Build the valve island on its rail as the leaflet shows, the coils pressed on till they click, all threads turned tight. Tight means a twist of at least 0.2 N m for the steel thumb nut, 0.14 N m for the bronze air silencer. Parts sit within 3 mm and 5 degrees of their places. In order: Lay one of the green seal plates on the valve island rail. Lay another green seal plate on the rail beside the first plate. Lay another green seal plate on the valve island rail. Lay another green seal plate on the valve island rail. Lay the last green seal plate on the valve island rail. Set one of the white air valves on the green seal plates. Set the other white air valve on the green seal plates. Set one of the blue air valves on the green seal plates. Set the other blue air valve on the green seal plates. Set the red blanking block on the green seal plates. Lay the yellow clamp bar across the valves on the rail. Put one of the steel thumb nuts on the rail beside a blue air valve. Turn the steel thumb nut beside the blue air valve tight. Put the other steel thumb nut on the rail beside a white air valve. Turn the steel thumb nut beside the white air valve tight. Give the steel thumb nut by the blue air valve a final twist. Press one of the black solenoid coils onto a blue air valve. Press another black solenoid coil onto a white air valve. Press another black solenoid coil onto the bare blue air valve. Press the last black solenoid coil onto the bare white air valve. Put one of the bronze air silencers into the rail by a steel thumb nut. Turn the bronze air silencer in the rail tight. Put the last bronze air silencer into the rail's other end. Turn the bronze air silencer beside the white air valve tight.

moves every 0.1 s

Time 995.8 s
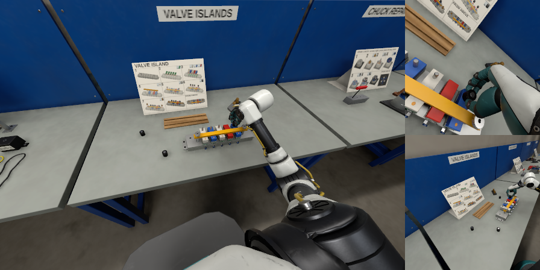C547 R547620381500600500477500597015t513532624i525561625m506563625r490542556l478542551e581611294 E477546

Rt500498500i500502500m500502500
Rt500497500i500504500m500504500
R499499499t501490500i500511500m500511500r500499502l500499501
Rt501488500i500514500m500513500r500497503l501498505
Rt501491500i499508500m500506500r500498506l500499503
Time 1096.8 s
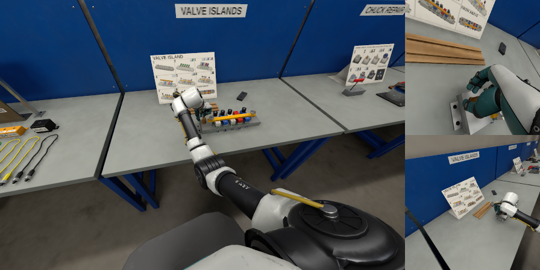C547 R502627399500600500545500589021t519530624i524566626m507566625r490540566l479539560e512606304 E477546

Rt497498500
hold
Rt498499500
R499498494
R498498486
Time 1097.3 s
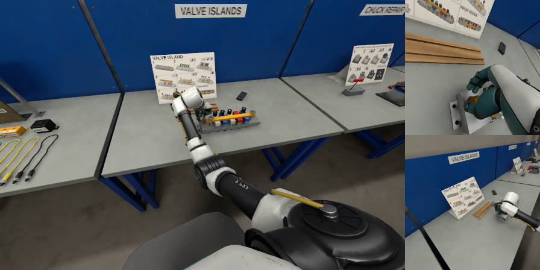C547 R502627398500600500545500589023t515528624i524566626m507566625r490540566l479539560e511607303 E477546

R501499482
R508499483
R515500487
R520501493m497488497
R520500501m497485496
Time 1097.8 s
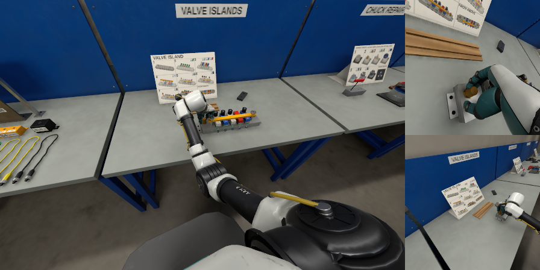C547 R506627393499600501544500590029t515528624i526568626m507575627r490540566l479539560e514612299 E477546

R521500508m498485496
R517501513i497498499m499489496
R503502517i499499499m500501500r500501502
R492502516m501505502
R485502513i501500500r500501502
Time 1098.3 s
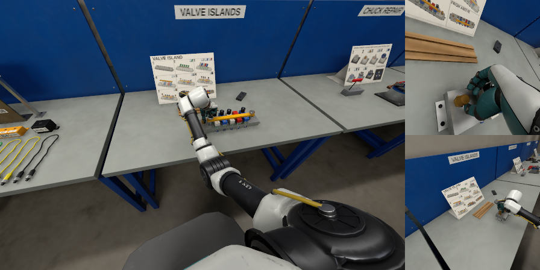C547 R509626400501600500546499589027t509522624i523566625m506564624r491539564l479539560e515608307 E477546

R481503507t506506500m501503501r500502503
R480502498t513508500r500502503
R482500490t518510501r499501501
R490498483t514511499
R500498480t501502500r500499499
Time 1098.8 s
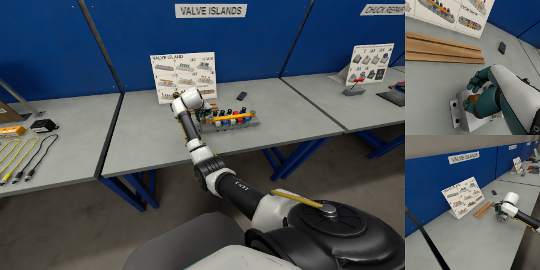C547 R502627396500600500545500589022t519530624i524566625m507567625r490541567l479539560e511608302 E477546

R509498482t497498500
R515499488m498493498
R520500494m497488497
R520500501t499499500m498485496
R521500508m499486496
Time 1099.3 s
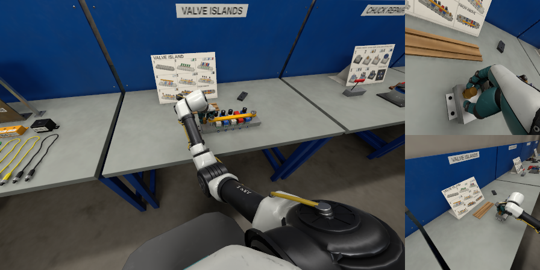C547 R507627393500600501544500590026t516528624i525568625m506570626r490539564l479539560e516611300 E477546

R517501513i498498500m499489497
R504502517m500500501r500501502
R493501516m501505502
R485502513r499502502
R481503507t505506500r499502502
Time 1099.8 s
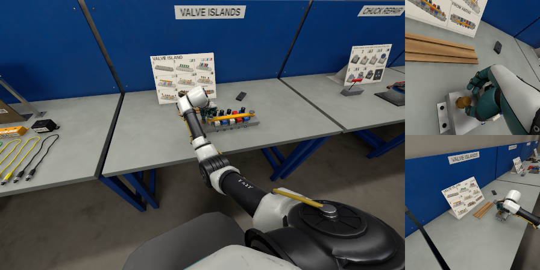C547 R508627401501600500546499589029t505521624i523566625m506565625r491539565l479539560e515607307 E477546

R480501499t512509500r499502503
R483500494501493501500t517511500m500501500r500501501
R496498493501481500500t511510499
R505496493500472500500t501501500r500499499
R509495494500469501500t498497501
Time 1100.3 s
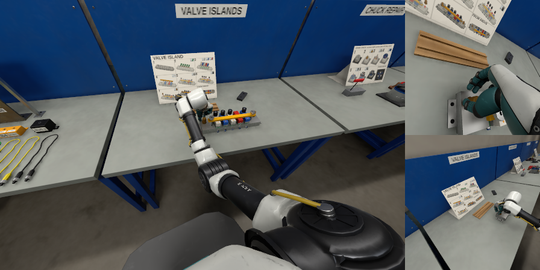C547 R503627398501600500528500596020t519531624i523566625m506566625r490541567l479539560e516610302 E477546

R509496495500468501500
R508497495500469500500t497498500
R505497496500476500500
R501498498500488500500
hold
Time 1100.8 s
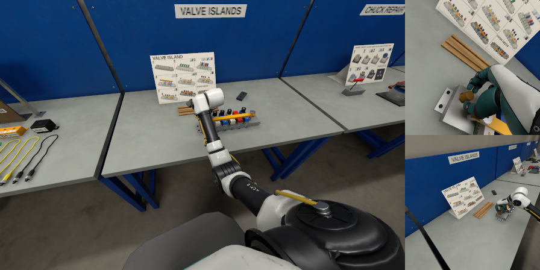C547 R506626396500600501477500597024t515527624i523566625m506566625r490540566l479539560e526614303 E477546

hold
R500498498
hold
hold
hold
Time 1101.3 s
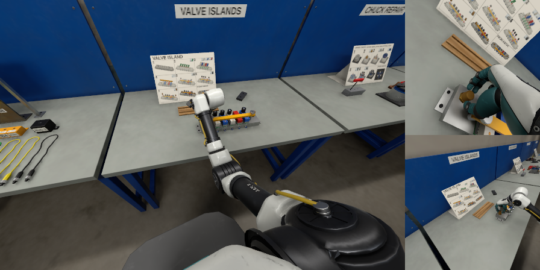C547 R507626396500600500477500597024t515527624i523566625m506566625r490540566l479539560e527614303 E477546

Rt500505500i500495500m500495500
hold
Rt500505500i500495500m500495500
Rt500499500i500499500m500495500
Rm500495500
